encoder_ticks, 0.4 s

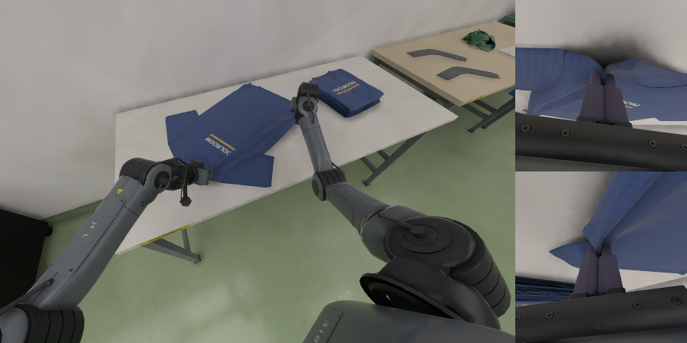R joints 34 27 25 71 21 -83 -4, 565 -707 850, 33 -41 -85, 78 62 0, 5. L joints 84 1 -91 64 -51 -3 85, 595 -170 850, 24 -52 -82, 92 40 1, 5. Torso joints 298. Base. Head -46 57. Camera 209 -50 1418, 38 -39 -84, -72 -70 0
2436,2356,2329,2859,2287,1109,2003,5,3006,2058,1009,2781,1464,2019,3013,5,298,0,0,2048,1527,2699

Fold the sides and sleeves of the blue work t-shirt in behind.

2365,2358,2289,2964,2343,1032,2043,0,3019,2080,1003,2762,1439,2076,2958,7,298,0,0,2048,1528,2699
